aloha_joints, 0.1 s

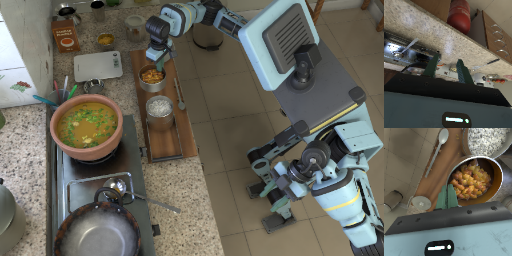R joints 138 56 -86 89 99 -106 87, 540 -373 995, 0 1 -100, 80 60 1, 3. L joints 132 72 -52 134 91 -111 68, 411 342 1089, 56 11 -82, -18 98 0, 44. Torso joints 322. Base. Camera 820 701 2157, -21 -53 -82, -94 34 3
[2.309, 1.256, -0.911, 2.338, 1.594, -1.932, 1.180, 0.40, 2.410, 0.985, -1.509, 1.549, 1.720, -1.853, 1.516, 0.03, 0.322, 0.000, 0.000, 0.000]

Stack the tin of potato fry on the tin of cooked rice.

[2.308, 1.258, -0.911, 2.338, 1.594, -1.931, 1.179, 0.40, 2.419, 0.893, -1.531, 1.585, 1.757, -1.809, 1.644, 0.00, 0.322, 0.000, 0.000, 0.000]
